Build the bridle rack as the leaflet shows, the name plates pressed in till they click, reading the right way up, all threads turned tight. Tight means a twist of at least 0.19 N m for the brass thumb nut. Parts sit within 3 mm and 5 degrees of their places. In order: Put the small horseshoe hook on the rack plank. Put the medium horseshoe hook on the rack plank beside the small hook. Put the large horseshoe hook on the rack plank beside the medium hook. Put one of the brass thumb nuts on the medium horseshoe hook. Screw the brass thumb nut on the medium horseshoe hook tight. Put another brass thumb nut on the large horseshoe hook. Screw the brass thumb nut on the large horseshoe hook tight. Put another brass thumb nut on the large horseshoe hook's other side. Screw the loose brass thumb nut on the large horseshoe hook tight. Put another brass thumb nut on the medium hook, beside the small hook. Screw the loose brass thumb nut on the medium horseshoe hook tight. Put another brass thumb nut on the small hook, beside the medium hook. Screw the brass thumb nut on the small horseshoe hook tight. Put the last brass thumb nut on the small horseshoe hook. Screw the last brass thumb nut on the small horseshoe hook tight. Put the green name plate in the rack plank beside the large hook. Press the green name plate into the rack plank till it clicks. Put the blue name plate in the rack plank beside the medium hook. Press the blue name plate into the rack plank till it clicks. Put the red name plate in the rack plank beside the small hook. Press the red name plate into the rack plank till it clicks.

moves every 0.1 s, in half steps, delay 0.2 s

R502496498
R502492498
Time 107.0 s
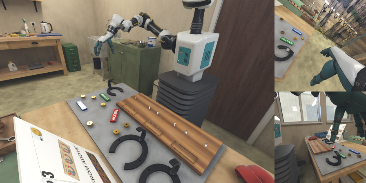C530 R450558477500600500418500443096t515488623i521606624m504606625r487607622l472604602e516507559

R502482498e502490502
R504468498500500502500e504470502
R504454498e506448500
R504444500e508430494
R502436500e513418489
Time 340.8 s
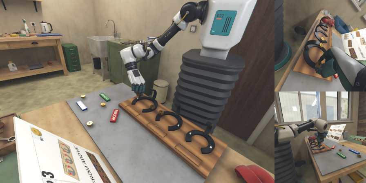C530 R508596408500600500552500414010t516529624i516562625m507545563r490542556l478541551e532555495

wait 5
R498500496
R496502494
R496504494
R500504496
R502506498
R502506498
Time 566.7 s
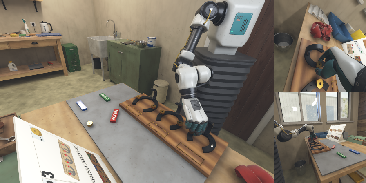C530 R564599346500600500529500404015t514525624i516565625m506545569r490542562l478541556e575565444

Rt492508500i507493500
Rt500509500i500492500
Rt506510499i495490498
Rt509510499i494490497
Rt509506500i495493498
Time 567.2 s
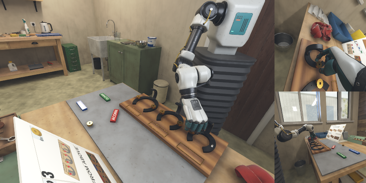C530 R564599346500600500529500404003t500533624i530558626m506545569r490542562l478541556e575565444

hold
Rt509505499i495493497
Rt510506498
Rt511506498i494493497
Rt512507498i494493497
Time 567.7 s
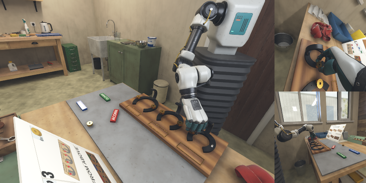C530 R564599346500600500529500404003t503534624i526558626m506545569r490542562l478541556e575565444

Ri494492497
Rt511509497i496491496
hold
Rt503499499i498501499
Rt501496500i499504500
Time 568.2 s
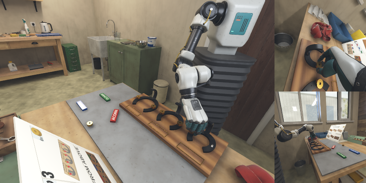C530 R564599346500600500529500404009t510529624i518562626m506545569r490542562l478541556e575565444

Rt499496500i500503500
Rt495498500i505501500
Rt489502500i510498500
Rt487506500i513494500
Rt490508500i510493500
